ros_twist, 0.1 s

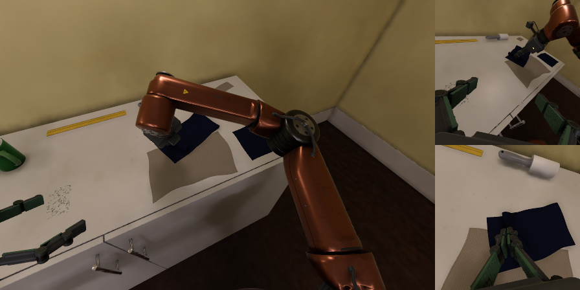R 777 -61 895, 51 -8 -86, 37 -88 30, 3. L 586 227 985, 53 -67 -53, -76 -65 6, 138. Camera 305 -33 1395, 57 -28 -77, -43 -90 0

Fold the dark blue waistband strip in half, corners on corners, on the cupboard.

right_twist: {linear: {x: -0.013, y: 0.034, z: -0.006}, angular: {x: 0.00, y: 0.00, z: 0.00}}
right_gripper: {position: 0.006}
left_twist: {linear: {x: 0.000, y: 0.000, z: 0.000}, angular: {x: 0.00, y: 0.00, z: 0.00}}
left_gripper: {position: 0.138}
